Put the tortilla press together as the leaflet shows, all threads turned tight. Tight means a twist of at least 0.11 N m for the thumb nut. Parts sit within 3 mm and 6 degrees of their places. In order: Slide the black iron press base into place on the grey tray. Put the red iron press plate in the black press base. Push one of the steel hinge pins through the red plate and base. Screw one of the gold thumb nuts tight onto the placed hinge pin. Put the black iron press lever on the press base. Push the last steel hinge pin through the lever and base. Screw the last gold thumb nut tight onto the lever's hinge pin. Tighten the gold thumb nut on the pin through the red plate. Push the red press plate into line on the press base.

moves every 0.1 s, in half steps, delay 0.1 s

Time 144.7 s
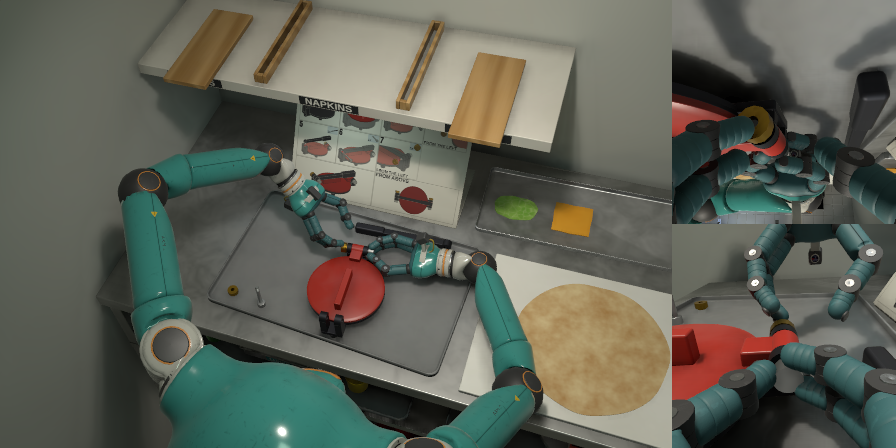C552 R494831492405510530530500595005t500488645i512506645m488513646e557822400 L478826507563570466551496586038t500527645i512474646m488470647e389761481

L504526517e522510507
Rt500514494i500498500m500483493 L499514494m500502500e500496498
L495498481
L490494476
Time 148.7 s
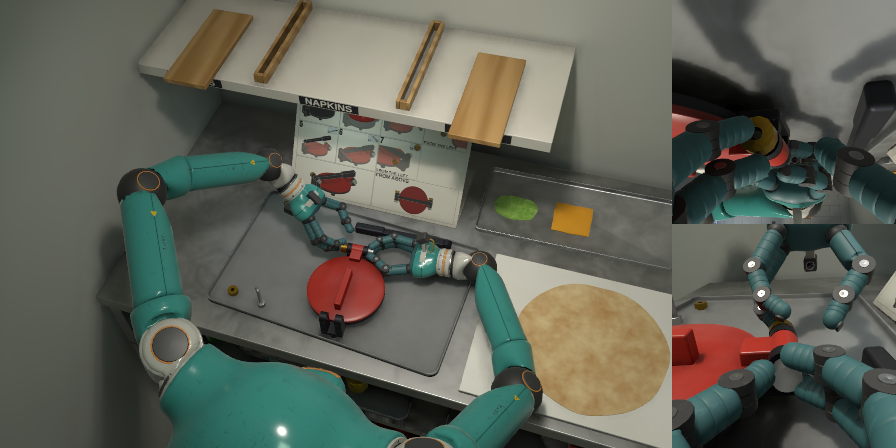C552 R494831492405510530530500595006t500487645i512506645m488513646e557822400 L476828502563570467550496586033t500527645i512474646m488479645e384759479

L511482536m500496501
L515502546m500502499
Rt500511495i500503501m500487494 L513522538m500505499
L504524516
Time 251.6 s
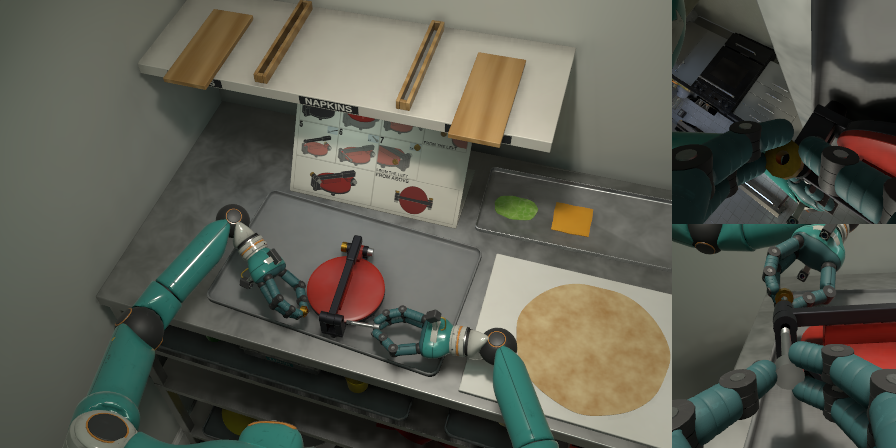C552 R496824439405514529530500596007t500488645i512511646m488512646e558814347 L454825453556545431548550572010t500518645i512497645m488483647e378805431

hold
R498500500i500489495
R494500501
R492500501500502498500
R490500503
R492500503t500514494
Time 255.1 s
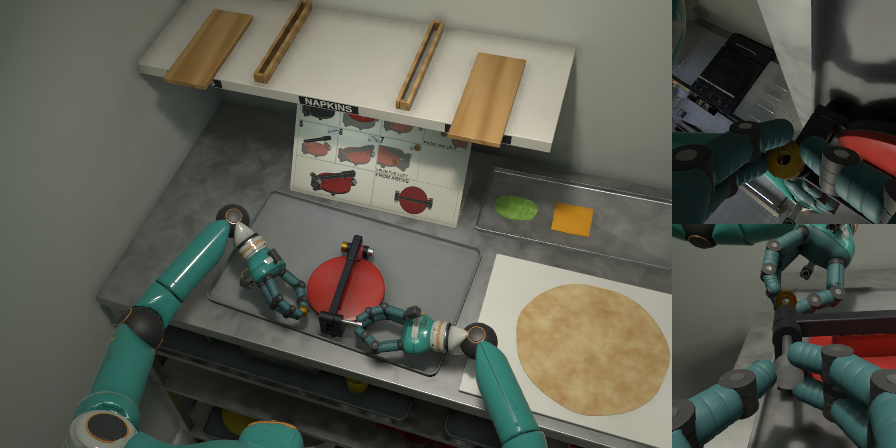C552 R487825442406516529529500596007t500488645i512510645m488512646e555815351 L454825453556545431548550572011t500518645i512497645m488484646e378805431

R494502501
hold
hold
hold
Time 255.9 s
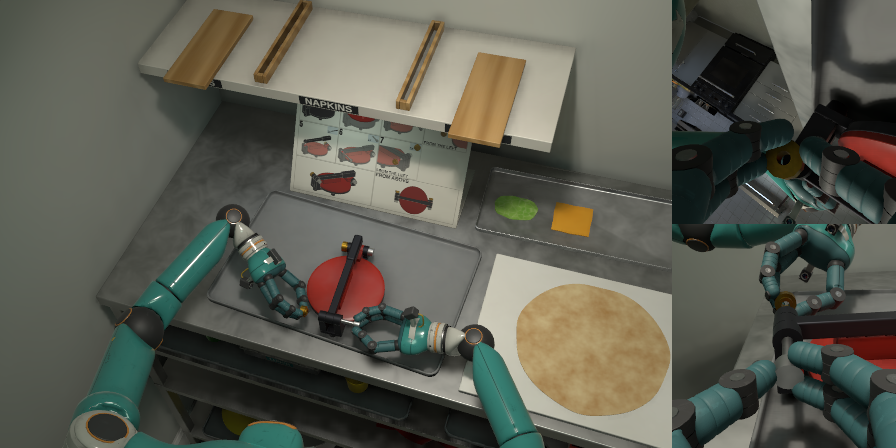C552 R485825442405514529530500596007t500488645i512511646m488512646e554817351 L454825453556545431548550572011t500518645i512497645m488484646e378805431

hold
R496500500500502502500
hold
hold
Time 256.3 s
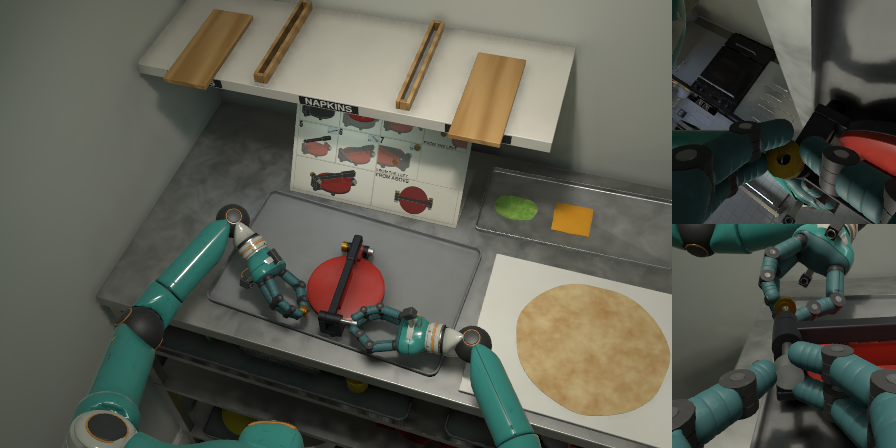C552 R484825442406512530531500595007t500488645i512511646m488512646e554818350 L454825453556545431548550572011t500518645i512497645m488484646e378805431

hold
R498500500
hold
R494500501500500502500
R492500503
R492500503500500502500
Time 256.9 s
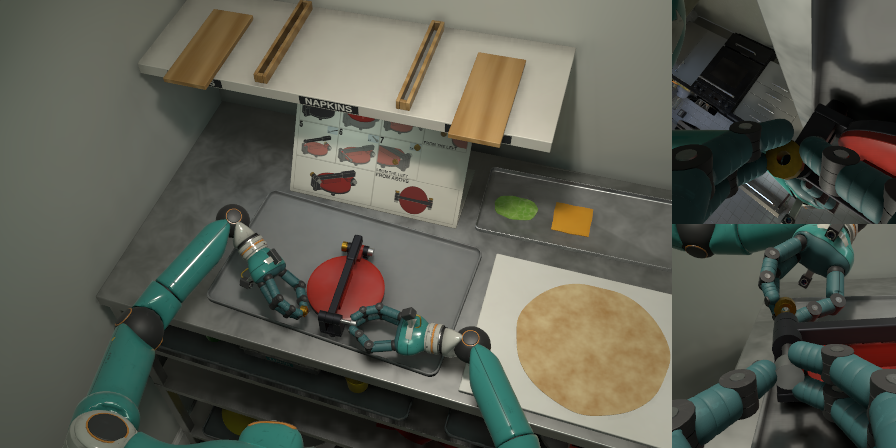C552 R483825442405511530531500595007t500488645i512511646m488512646e553818351 L454825453556545431548550572011t500518645i512497645m488484646e378805431

R494500503
R494500503
R494500501
R494502501
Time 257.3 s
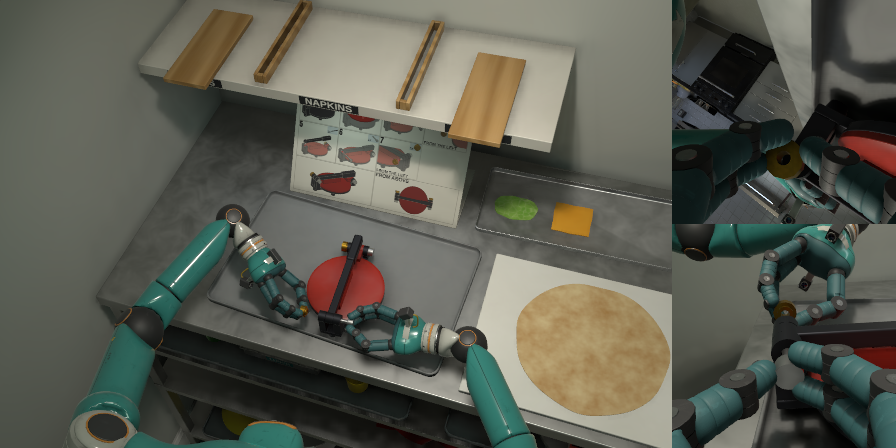C552 R482825443405511530531500595007t500488645i512511646m488512646e552819351 L454825453556545431548550572011t500518645i512497645m488484646e378805431

R494502501
hold
R498500500
hold
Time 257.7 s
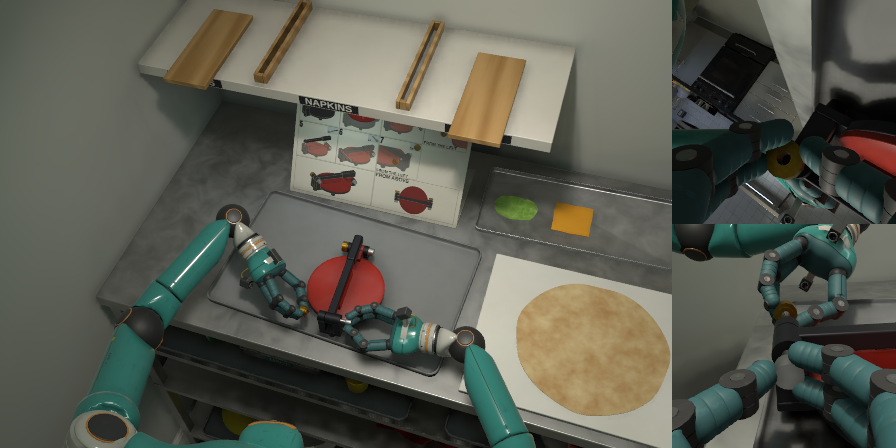C552 R481825443405511530531500595007t500488645i512511646m488512646e552819352 L454825453556545431548550572011t500518645i512497645m488484646e378805431

hold
R498500500
R496500500
R494500501502502500500
R494498501
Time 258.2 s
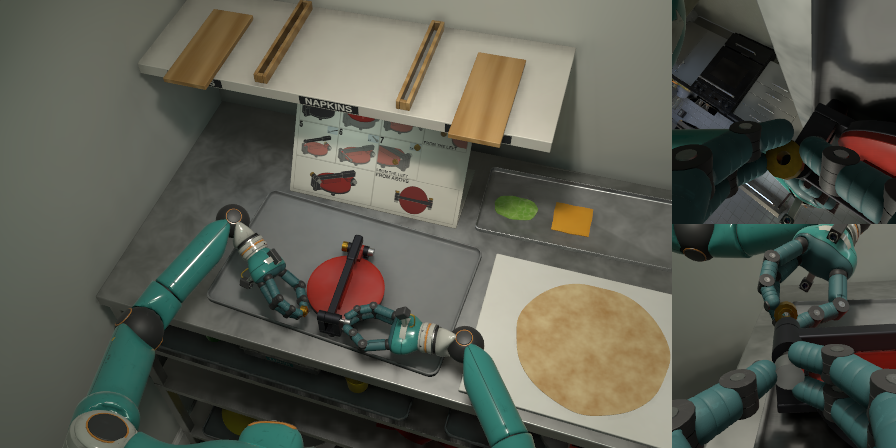C552 R481825443406511531531500595007t500488645i512511646m488512646e552819351 L454825453556545431548550572011t500518645i512497645m488484646e378805431

R494498501e504496502
R492498503
R494500503 L500500500
R496498500
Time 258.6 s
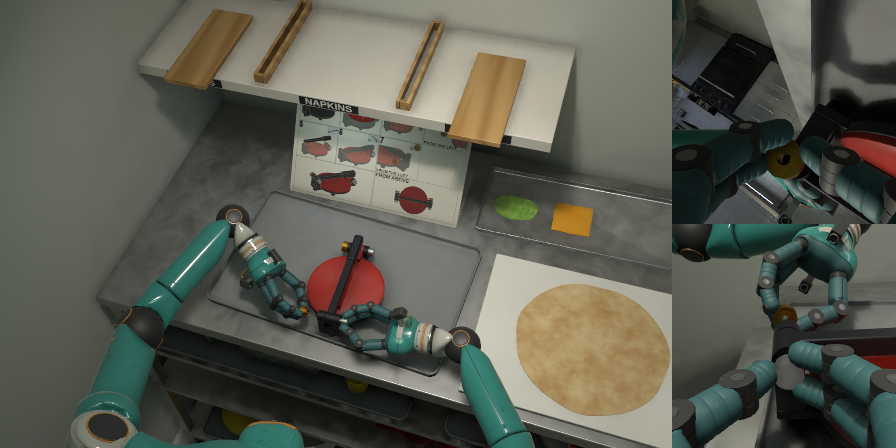C552 R479825444406511531531499595007t500488645i512511646m488512646e552819352 L454825453556545431548550572011t500518645i512497645m488484646e378805431

R498500500
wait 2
L502502500
L506502497500502500500
Rt500514493i500490496m500488495 L510502497
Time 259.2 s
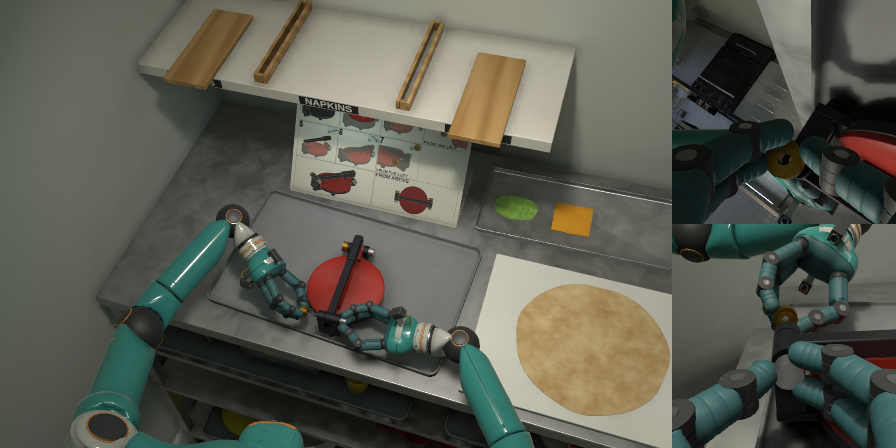C552 R479825444406511531531499595007t500488645i512511646m488512646e552819352 L454826453556545431548550572011t500518645i512497645m488484646e379805431

L512504499500504502500
L510504499
L508500499
hold
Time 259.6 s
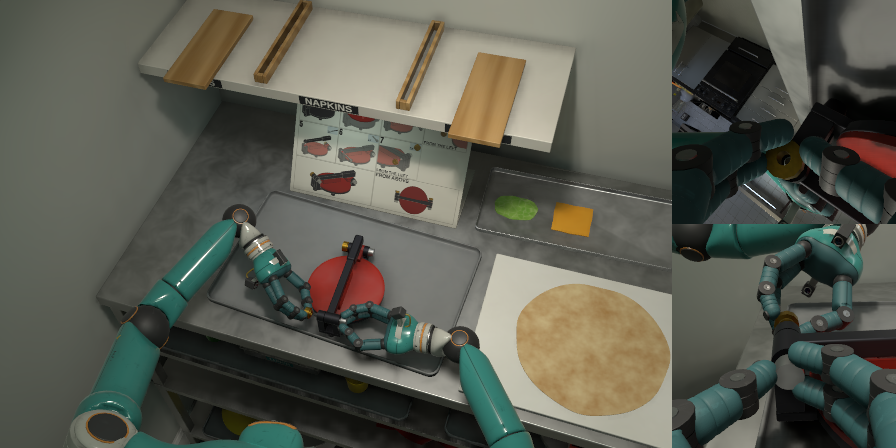C552 R479825444406511531531499595007t500488645i512511646m488512646e552819352 L456826452554546429549551571011t500518645i512497645m488484646e382805432

L500500500
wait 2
L500500500
L502500500
L504500500
L506500497
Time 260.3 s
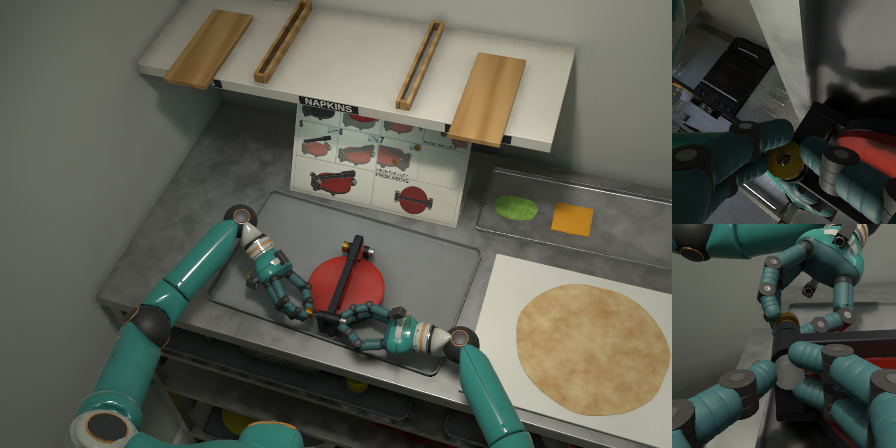C552 R479825444406511531531499595007t500488645i512511646m488512646e552819352 L457826452554546430549551571011t500518645i512497645m488484646e382805432

L506500497
L508500497
hold
L504500500
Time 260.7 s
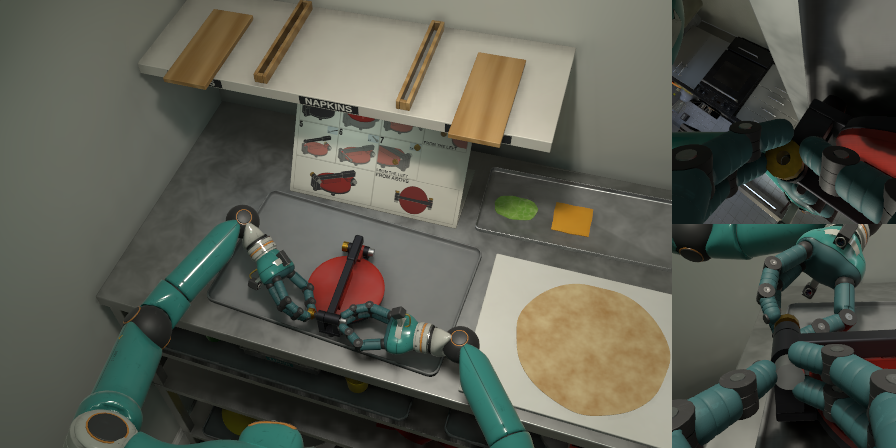C552 R479825444406511531531499595007t500488645i512511646m488512646e552819352 L458826452554546429549551571011t500518645i512497645m488483646e383805432

L502500500
hold
hold
L502500500
L504498498
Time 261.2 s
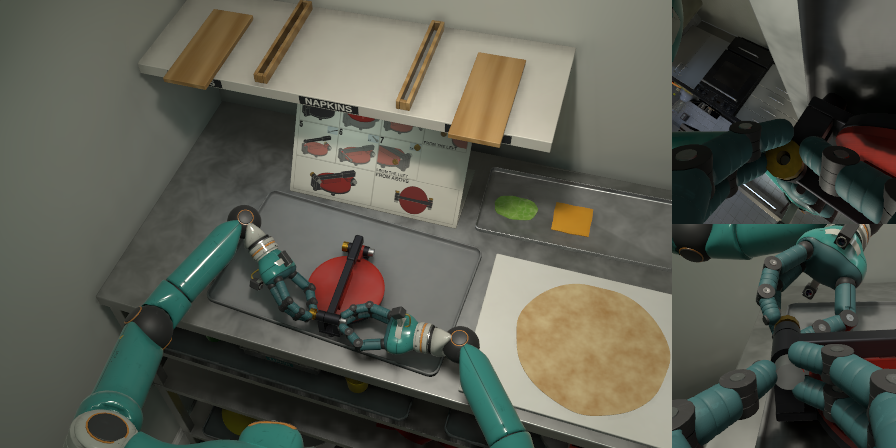C552 R479825444406511531532499595007t500488645i512511646m488512646e552819352 L459826452554546429549551571011t500518645i512497645m488483646e383805432

L504498498506500497500
L504498498514500495500m500506498
L502498498523500494500
L500496498529500491500
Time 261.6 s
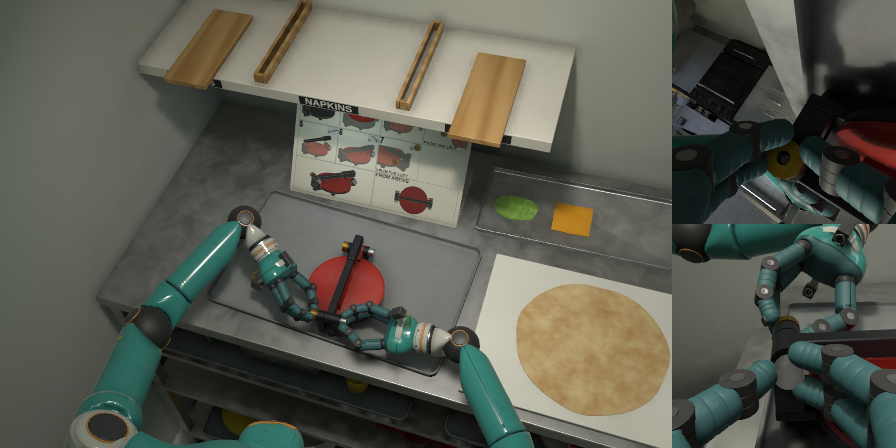C552 R479825444406511531532499595007t500488645i512511646m488512646e552819352 L459826451555550433550544574011t500518645i512497645m488483646e380806431

L500496498531500489500
L500498498531500489500
L500498500531500489500e465502494
L502498498531500489500
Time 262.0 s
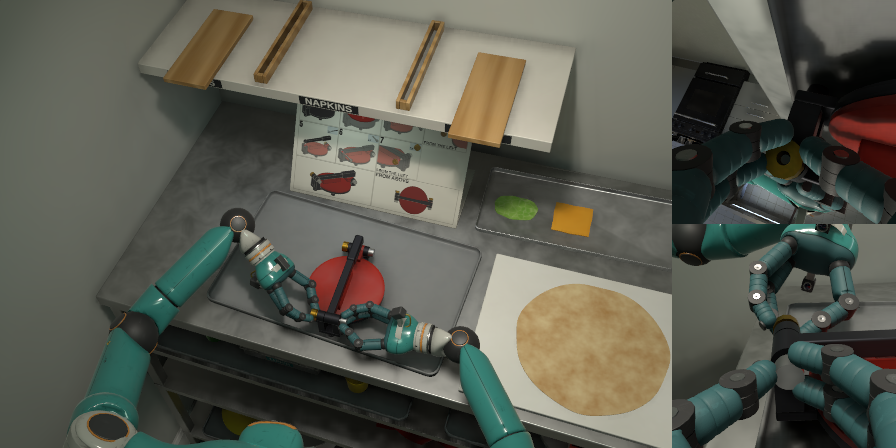C552 R479825444406511531531499595007t500488645i512511646m488512646e552819352 L459826451560560446553521582010t500518645i512497645m488483646e372807430

L500498498531500491500
R498500500 L500498498529500491500
Rt500515493i500489495m500487495 L500498498523500492500
L500500498517500494500t500498500m500504499
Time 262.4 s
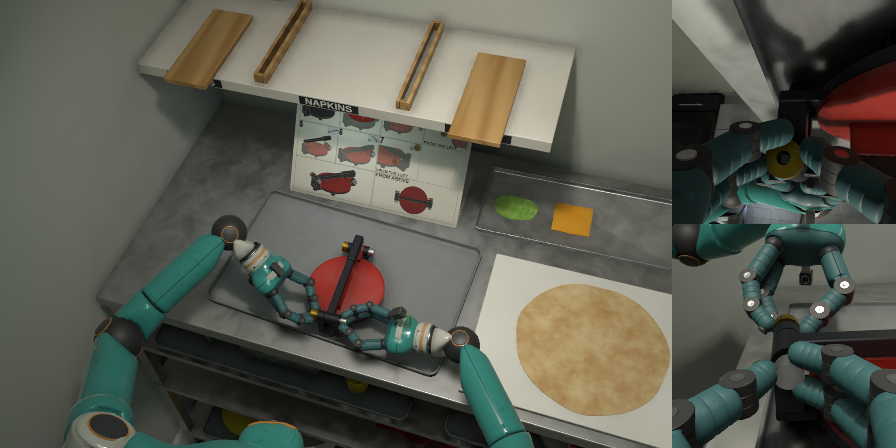C552 R479825444406511531532499595007t500488645i512511646m488512646e552819352 L459826452564566461554498584010t500518645i512497645m488483646e366809427

L500500498510500497500t500499500m500501500
Lt500501500i500499500m500499500
L502500500t500502500i500497500m500498500
Lt500503500i500496500m500497500
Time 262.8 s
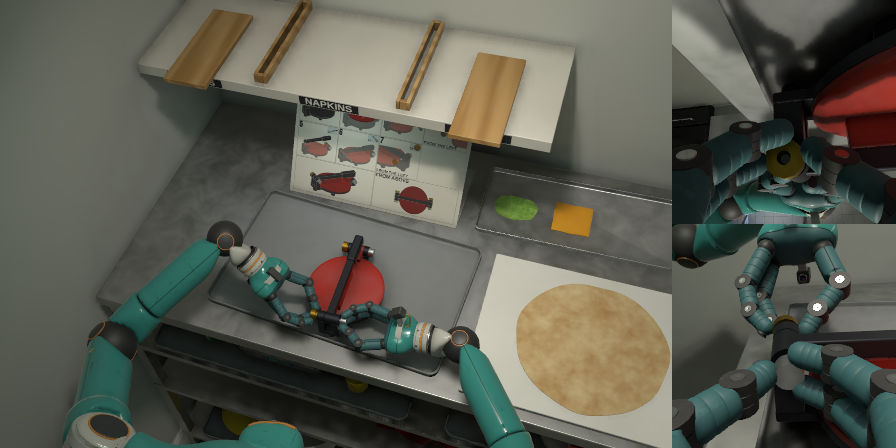C552 R479825444406511531531499595007t500488645i512511646m488512646e552819352 L459826452566567465554492584012t500519645i512497645m488482647e365809427

Lt500504500i500495500m500496500
Lt500510500i500481501m500491500
Lt500507500i500481501m500494500
Lt500503500i500484501
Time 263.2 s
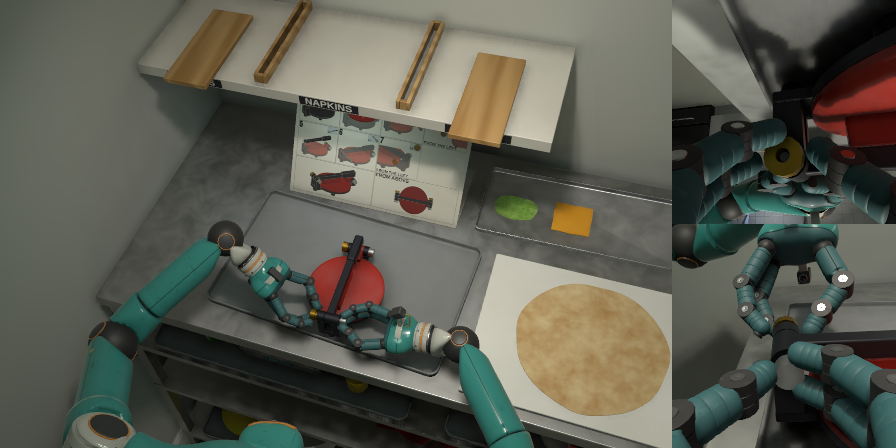C552 R479825444406511531531499595007t500488645i512511646m488512646e552819352 L460825452565567464554492584027t500526645i512487645m488477647e365809427

Li500491501
Lt500499500
hold
hold
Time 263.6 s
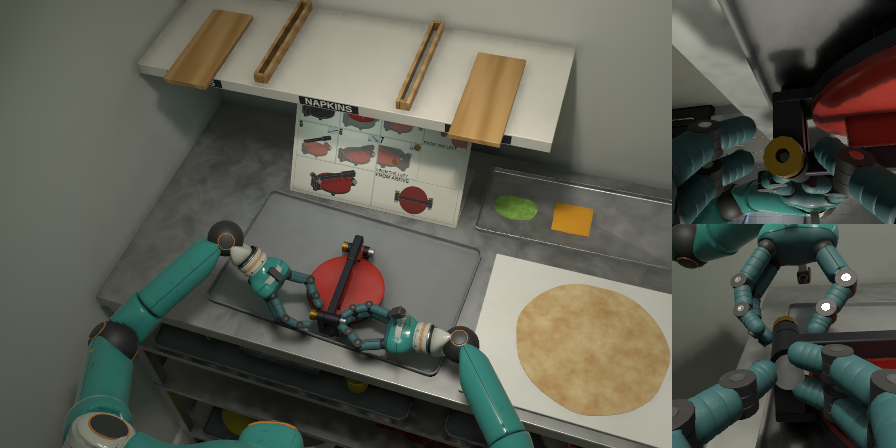C552 R479825444406511531531499595007t500488645i512511646m488512646e552819352 L460826452565567464554492584035t500527645i512474647m488474647e365809427

L503482506498498504500
L507466511497496510500
L511468527
L514480541
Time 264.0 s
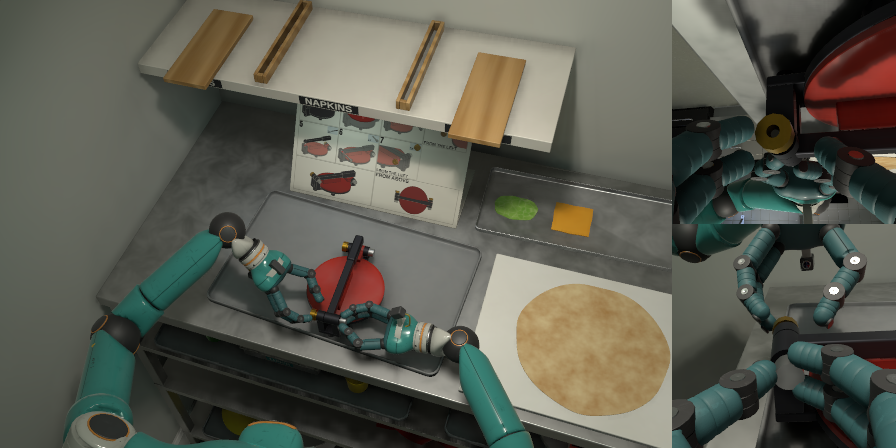C552 R479825444406511531531499595007t500488645i512511646m488512646e552819352 L461820455563569465552495585036t500527645i512474647m488474647e368805430

L515504545
L512522539
L506524516
L497512492
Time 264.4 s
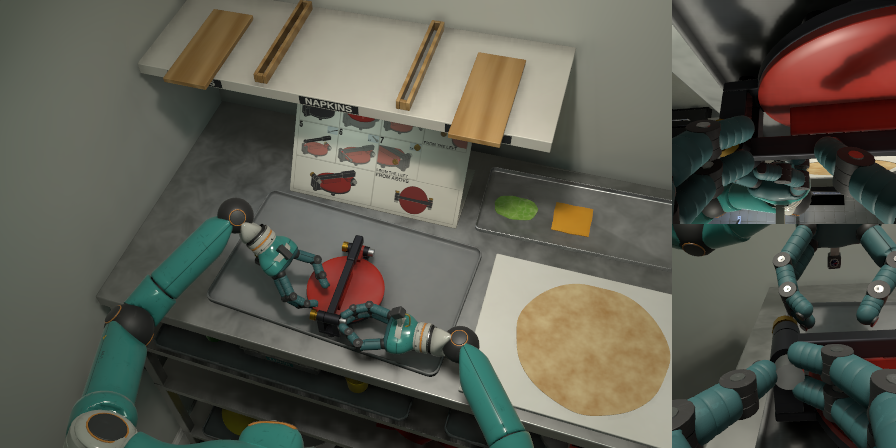C552 R479825444406511531531499595007t500488645i512511646m488512646e552819352 L463823462563569464553496585036t500527645i512474647m488474647e374803432

L494500479
L491492475
L491496471m500495501
L489504469m500492502
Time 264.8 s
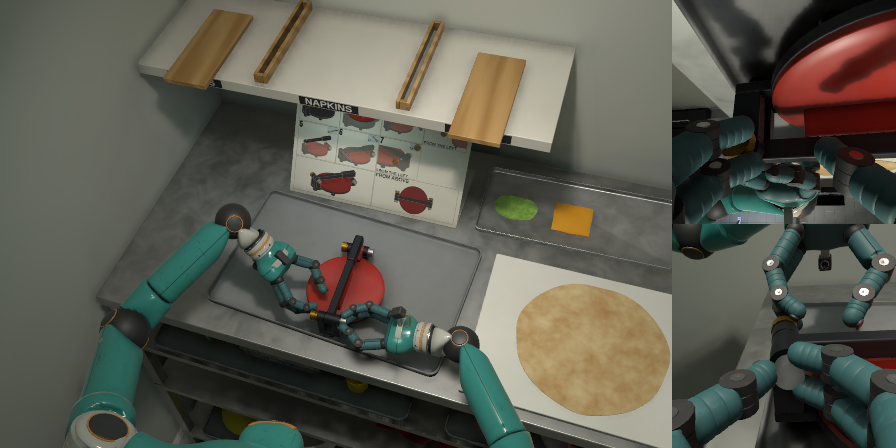C552 R479825444406511531531499595007t500488645i512511646m488512646e552819352 L462822457563569465552495585032t500527645i512474647m488481645e370805430

L489502471m500490503
L494494481m500485504
L503486508m500485504
L512480535m500497500
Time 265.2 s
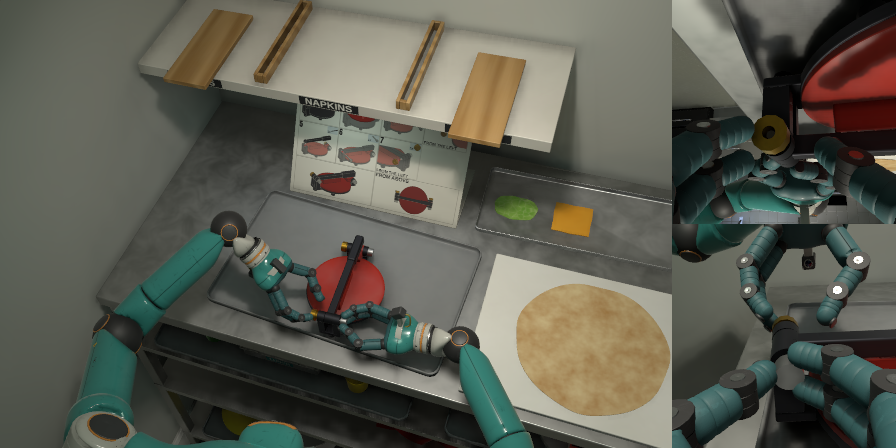C552 R479825444406511531532499595007t500488645i512511646m488512646e552819352 L461820455563569465552495585037t500527645i512474647m488471647e369805430

L515502545m500503499
L514522539
L506524516
L497514492e488504497
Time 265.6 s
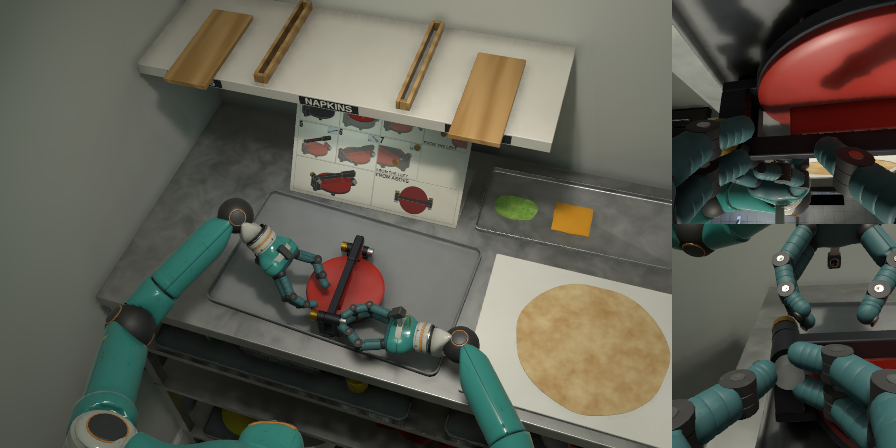C552 R479825444406511531531499595007t500488645i512511646m488512646e552819352 L463823462563569464553496585036t500527645i512474647m488473647e374803432

L492500479
L489492475
L491496471
L491504469m500492502
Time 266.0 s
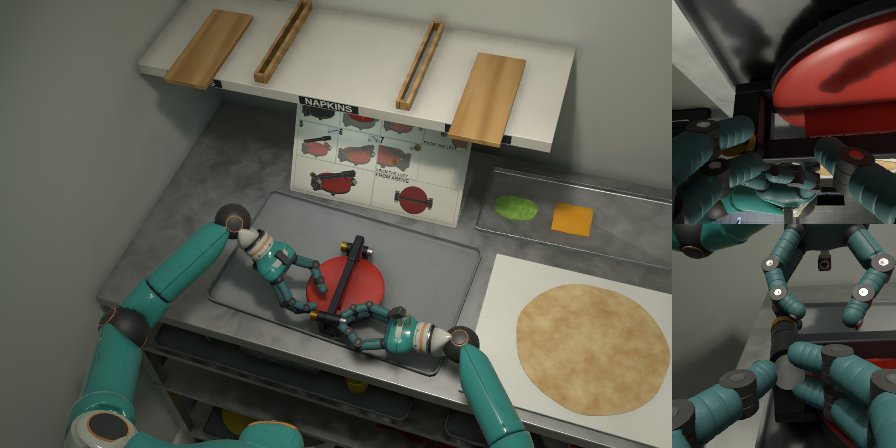C552 R479825444406511531531499595007t500488645i512511646m488512646e552819352 L462822457563569465552495585032t500527645i512474647m488481644e370804431

L489502473m500490503
L492494477m500485505
L495496486m500484504
Lm500496501
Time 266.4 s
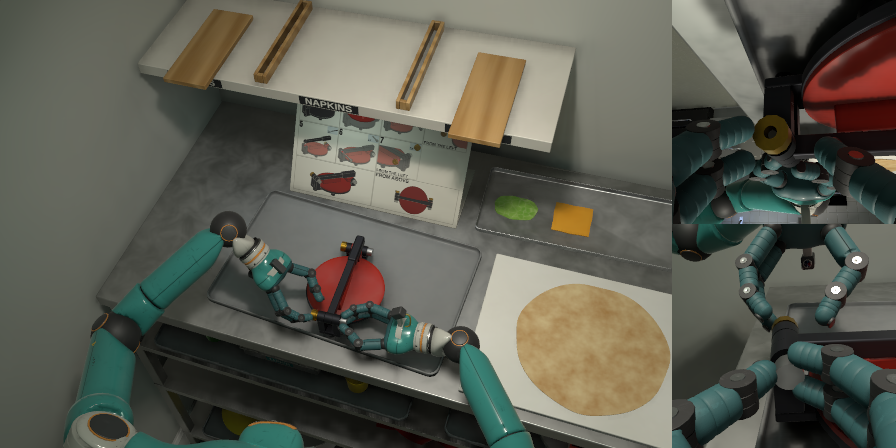C552 R479825444406511531531499595007t500488645i512511646m488512646e552819352 L460821453563569465552495585037t500527645i512474647m488471648e367806429

L500498500m500502499
Lm500505499
hold
hold
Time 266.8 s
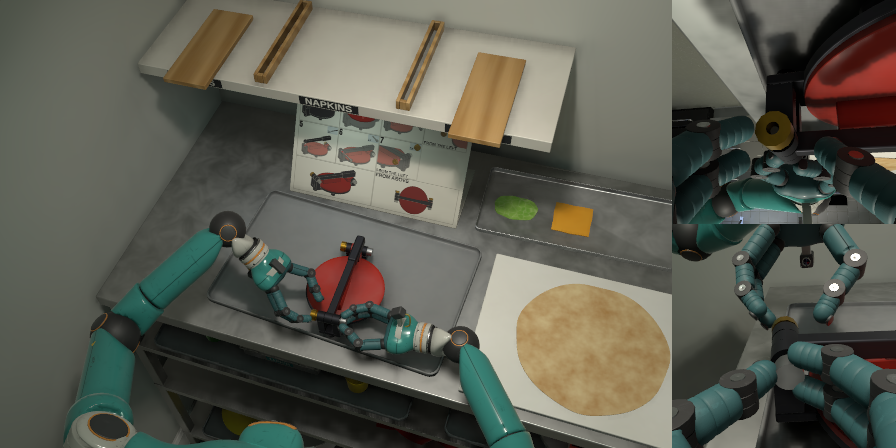C552 R479825444406511531531499595007t500488645i512511646m488512646e552819352 L460821453563569465552495585036t500527645i512474647m488473647e367806429

hold
L508492521
L514486541
L515502545
L512522539
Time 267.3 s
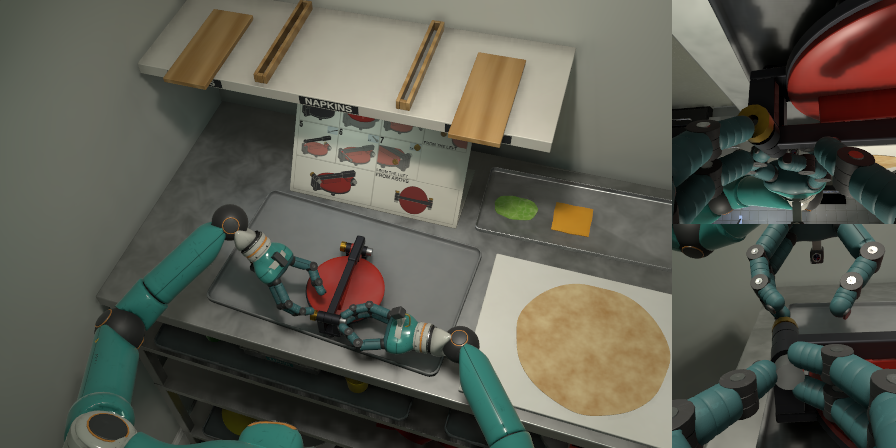C552 R479825444406511531531499595007t500488645i512511646m488512646e552819352 L462819458563569465553495585036t500527645i512474647m488474647e372803432

L506524516
L497514492
L492500479
L489492475
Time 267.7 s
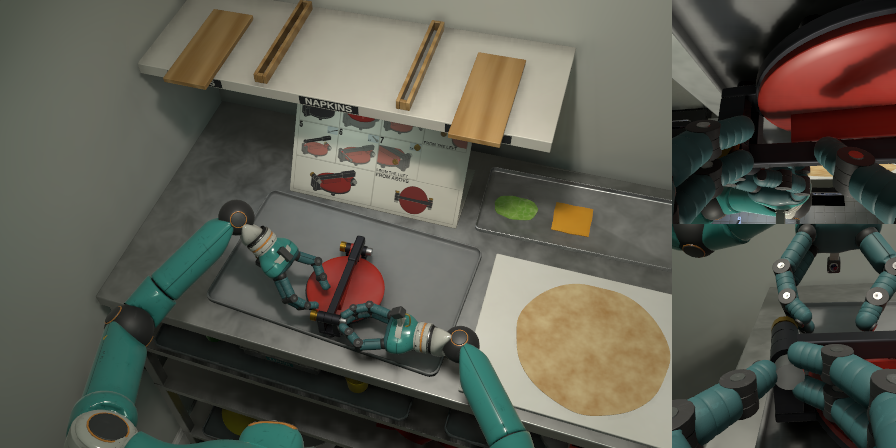C552 R479825444406511531531499595007t500488645i512511646m488512646e552819352 L463823460563569465553495585034t500527645i512474647m488477646e372804431

L491496471m500495501
L491504469m500492502
L491502473m500490502
L492494481m500486504
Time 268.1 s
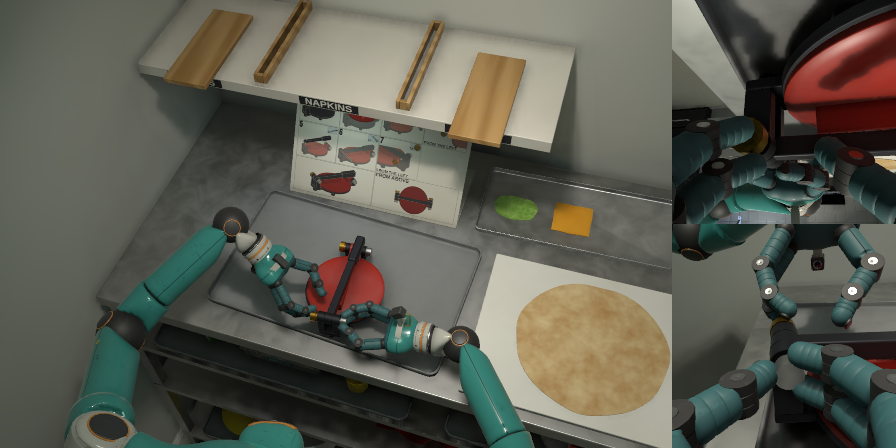C552 R479825444406511531531499595007t500488645i512511646m488512646e552819352 L461822455564569465552495585031t500527645i512474647m488484643e368806430

L501488506m500484504
L512482535m500496501
L515500545m500502499
Ri500490496m500486494 L514522539
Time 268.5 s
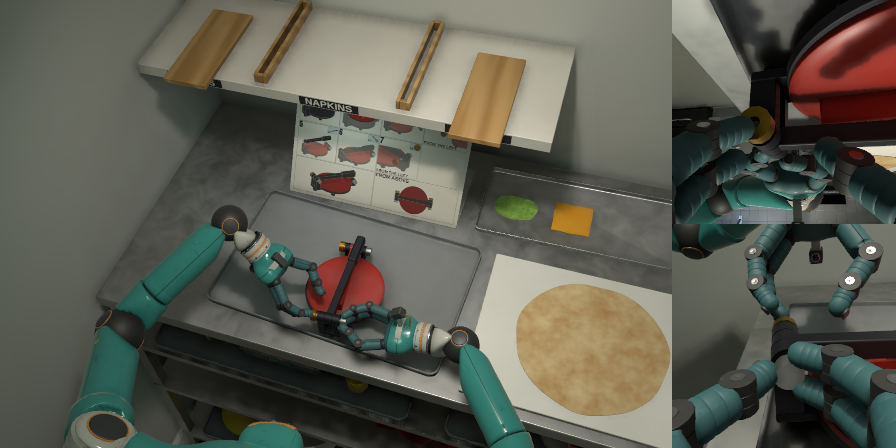C552 R479825444406511531531499595007t500488645i512511646m488512646e552819352 L462819458563569465553495585038t500527645i512474647m488469648e372803432

L506524516m500504499
L497514492
L492500481
L491490475
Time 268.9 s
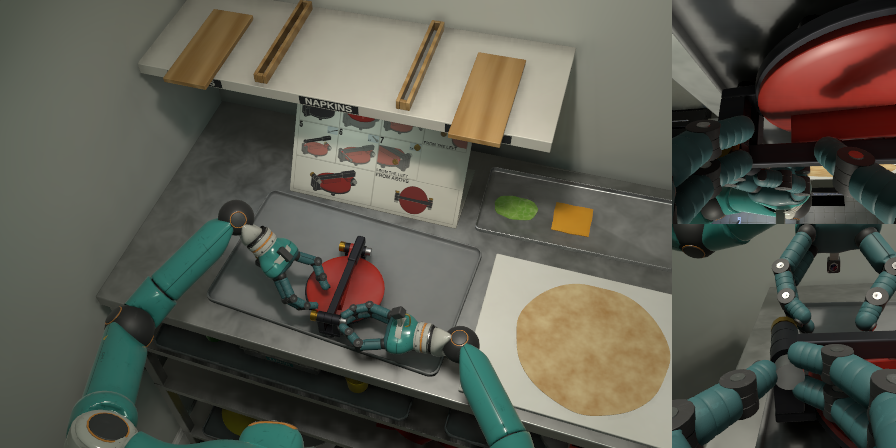C552 R479825444406511531531499595007t500488645i512511646m488512646e552819352 L463823460563569465553495585035t500527645i512474647m488476646e372804431

L491496471m500496501
L491504469m500493502e475506491
L491506471m500491502
L491504475m500486504
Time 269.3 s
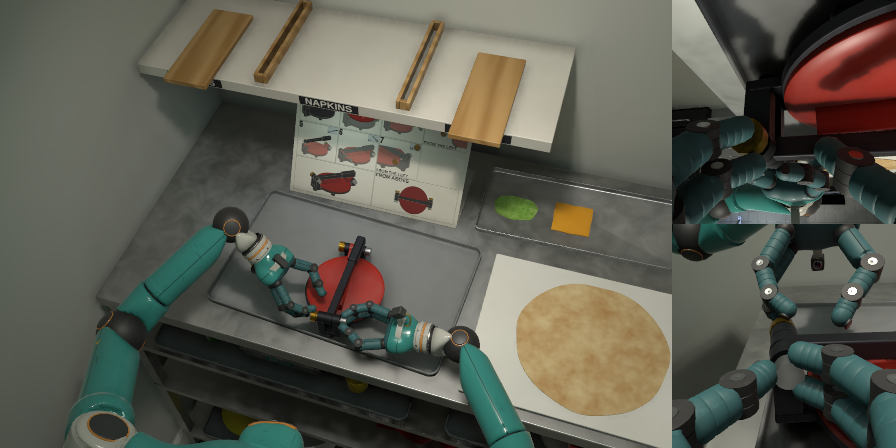C552 R479825444406511531531499595007t500488645i512511646m488512646e552818352 L461822455564569465552495585031t500527645i512474647m488484643e368805429

L494506484m500485504
L498498496m500496501
Lm500502500
Lm500504499
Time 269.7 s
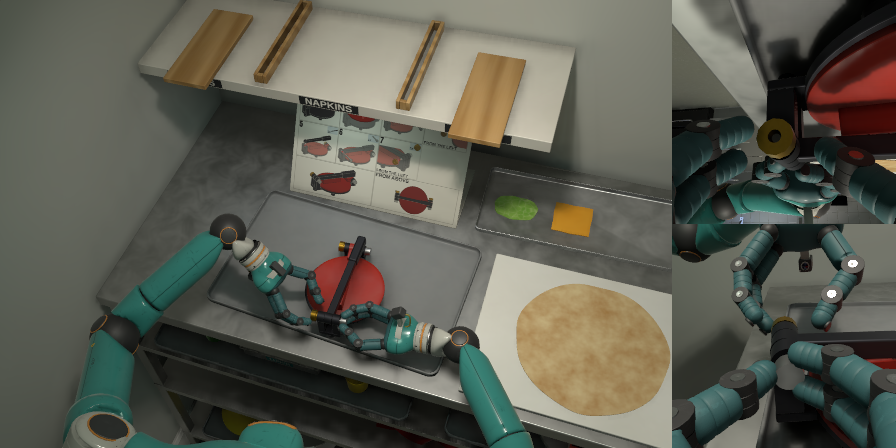C552 R479825444406511531531499595007t500488645i512511646m488512646e552819352 L460822452563569465552495585038t500527645i512474647m488470647e366806429

hold
hold
Lm500501500
hold
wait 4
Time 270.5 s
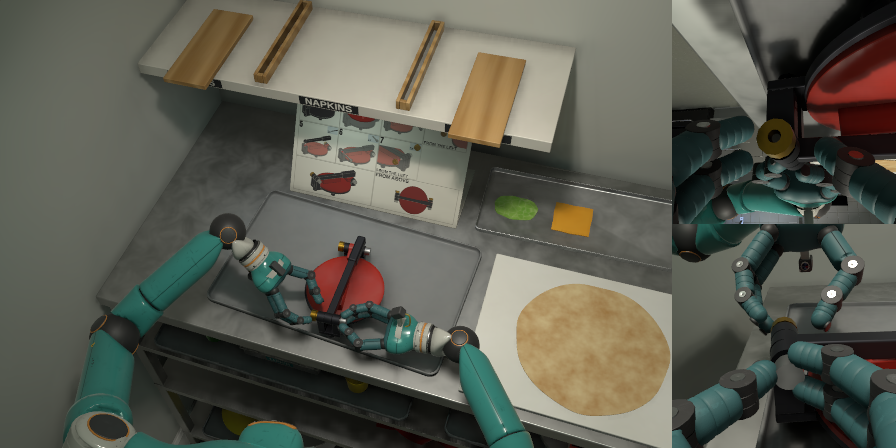C552 R479825444406511531531499595007t500488645i512511646m488512646e552819352 L460822452563569465553495585036t500527645i512474647m488474647e366806429

hold
hold
hold
hold
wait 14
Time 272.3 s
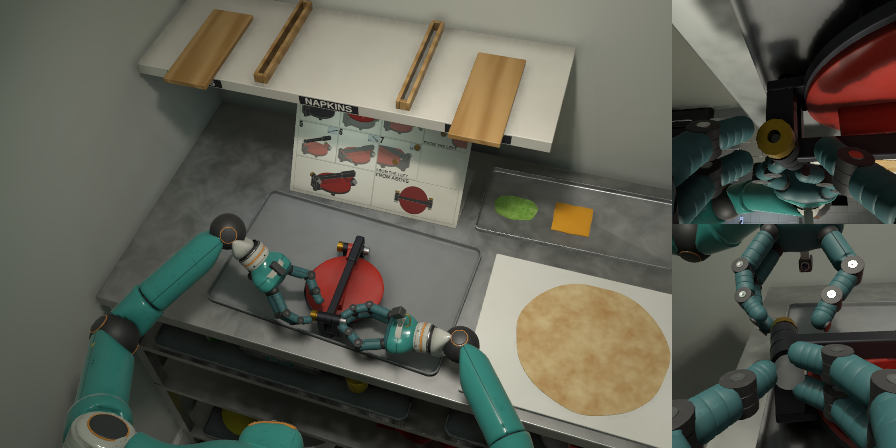C552 R479825444406511531531499595007t500488645i512511646m488512646e552819352 L460822452563569465553495585036t500527645i512474647m488474647e366806429

hold
hold
hold
hold
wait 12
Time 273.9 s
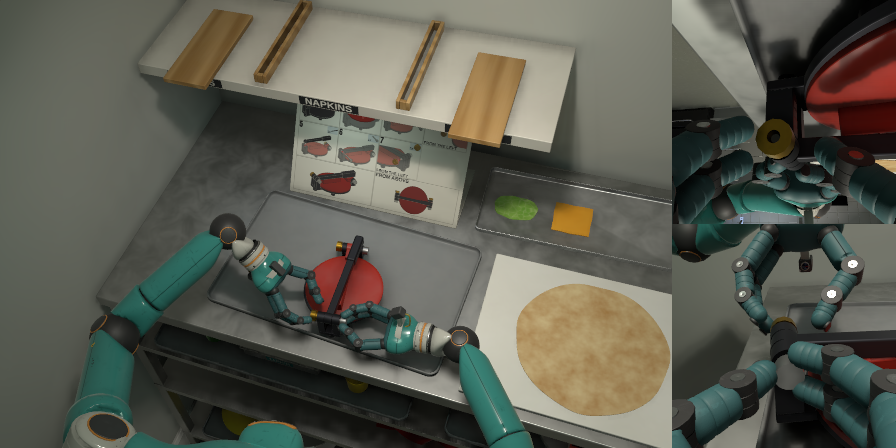C552 R479825444406511531531499595007t500488645i512511646m488512646e552819352 L460822452563569465553495585036t500527645i512474647m488474647e366806429

hold
hold
hold
hold
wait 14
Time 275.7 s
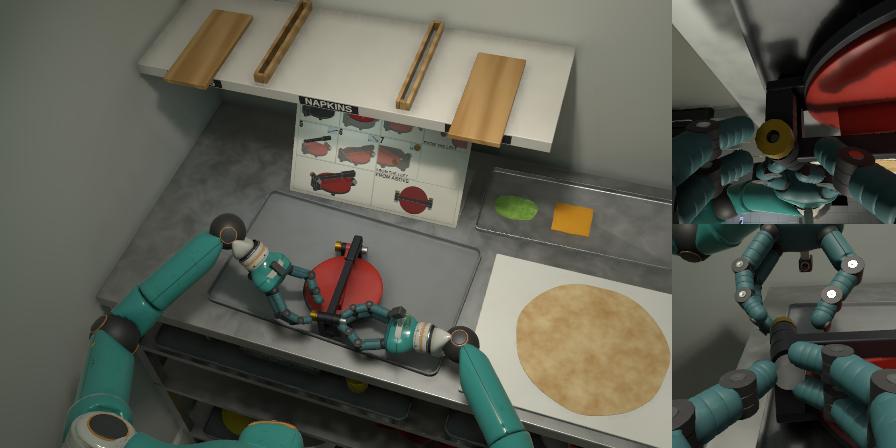C552 R479825444406511531531499595007t500488645i512511646m488512646e552819352 L460822452563569465553495585036t500527645i512474647m488474647e366806429

hold
hold
hold
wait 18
L502494498500496500500
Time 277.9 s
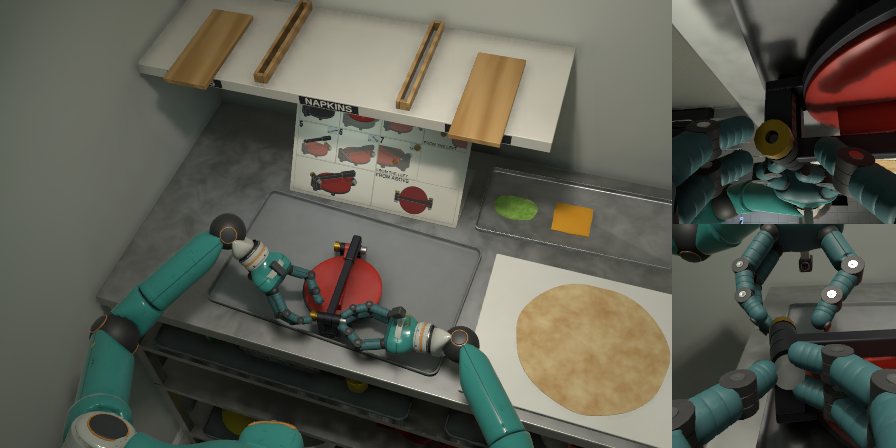C552 R479825444406511531531499595007t500488645i512511646m488512646e552819352 L460822452563569465553495585036t500527645i512474647m488474647e366806429

L502488500500492500500
L506484517500494500500
L510486539
L513502545
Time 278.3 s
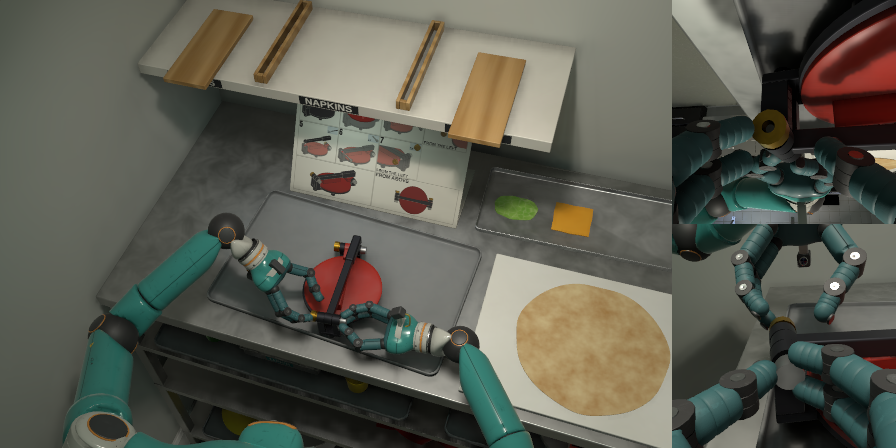C552 R479825444406511531531499595007t500488645i512511646m488512646e552819352 L461820455565569467549495587036t500527645i512474647m488474647e368804430

L512522539
L506524516
L499514492
L494500479
